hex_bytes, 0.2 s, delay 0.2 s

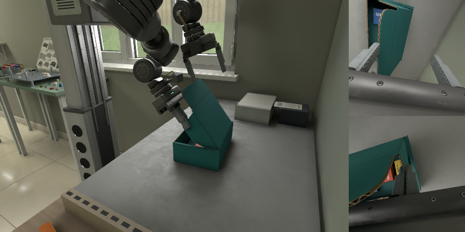R 31 280 594, 56 79 -25, -45 4 -89, 2. L 111 146 715, 32 93 -15, 85 -36 -39, 100. Base. Camera 1224, -1 39 92, 100 3 0

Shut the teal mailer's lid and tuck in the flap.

7FF7FC7FE800800800D218067C9819800800800168800800800
